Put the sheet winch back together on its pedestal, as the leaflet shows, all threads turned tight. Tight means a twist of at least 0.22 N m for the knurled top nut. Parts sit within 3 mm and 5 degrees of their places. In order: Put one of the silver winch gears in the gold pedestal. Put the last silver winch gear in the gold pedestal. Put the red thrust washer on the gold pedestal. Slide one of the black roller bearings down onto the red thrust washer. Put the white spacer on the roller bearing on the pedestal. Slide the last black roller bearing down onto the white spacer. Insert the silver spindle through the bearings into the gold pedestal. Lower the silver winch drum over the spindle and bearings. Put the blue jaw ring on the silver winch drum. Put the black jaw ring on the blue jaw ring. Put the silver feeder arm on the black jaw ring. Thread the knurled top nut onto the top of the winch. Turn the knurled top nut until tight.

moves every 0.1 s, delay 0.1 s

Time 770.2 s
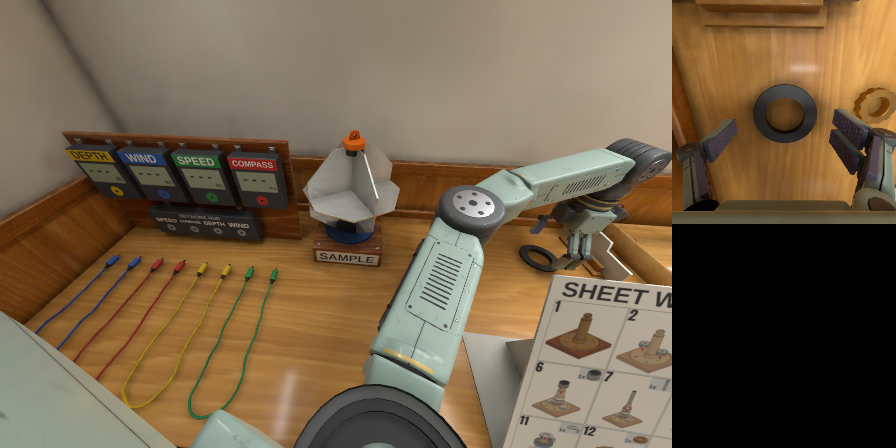C542 R640610348500600500490500400111e554563321

R499520500
R499516500
R500509500
hold
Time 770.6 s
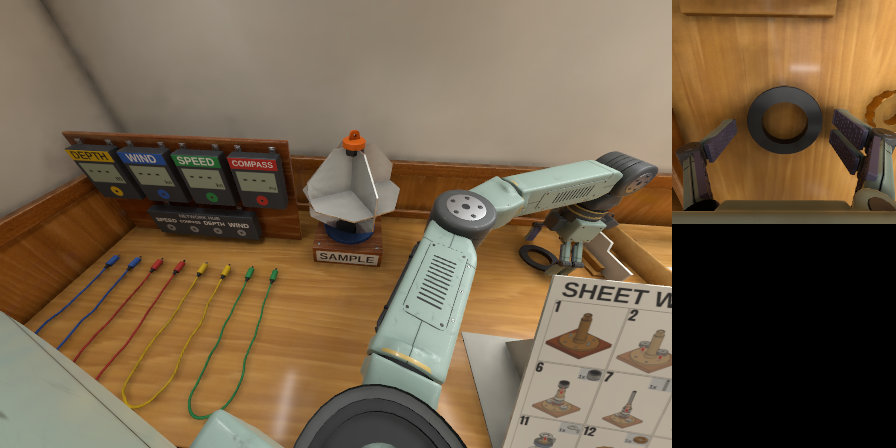C542 R639618348500600500490500400111e553567322

hold
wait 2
R500500499500501500473
hold
R500500500
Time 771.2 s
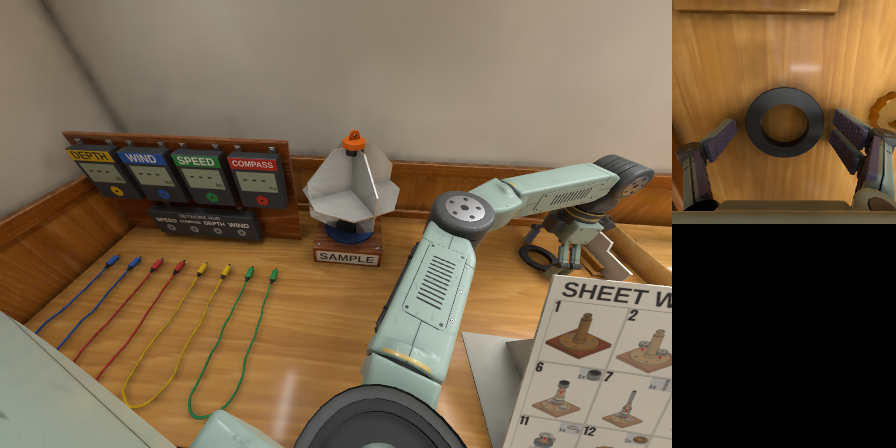C542 R639618348500600500490500401111e553567322

hold
hold
hold
hold
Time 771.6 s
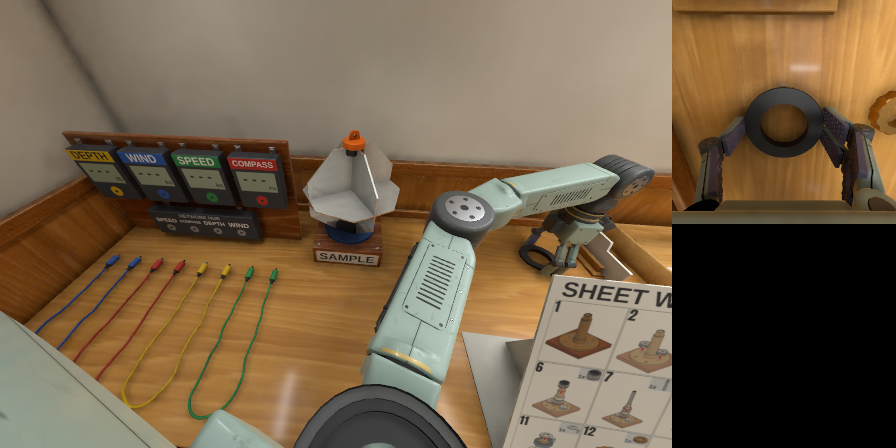C542 R639618348500600500489500401091e553567322

R500500500500500500493
R500498500
R500488500
R501475498
